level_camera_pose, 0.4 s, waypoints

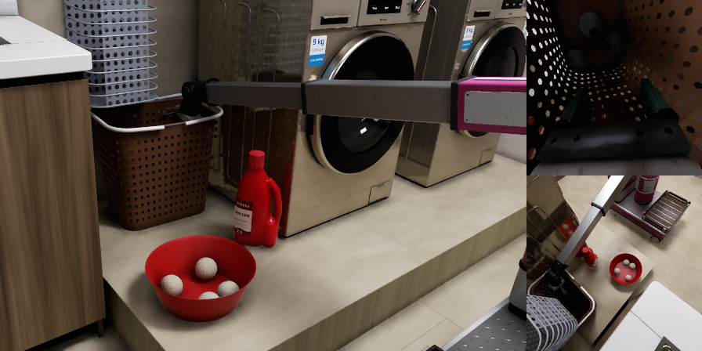R -245 675 1753, -24 95 20, -69 -31 65, 76. Camera 965, 3 42 91, 100 -7 0
R439669688476595520431469565076

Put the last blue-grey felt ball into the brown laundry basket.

R446633682476595520431469565076
